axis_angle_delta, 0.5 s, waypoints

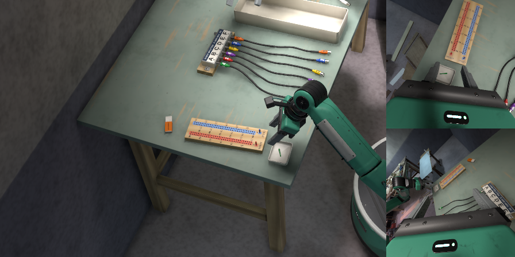R 597 -328 268, 45 71 -54, 59 -69 -42, 110. L 624 52 89, 48 -19 -86, -36 -93 1, 55. Camera 893 1132 1649, -2 -60 -80, -97 22 -14

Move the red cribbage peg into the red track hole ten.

right position: 0.0 0.0 0.0; rotation: -0.38 -0.89 0.25 0.1
left position: 0.3 -0.2 -0.7; rotation: 0.45 0.67 0.60 0.9
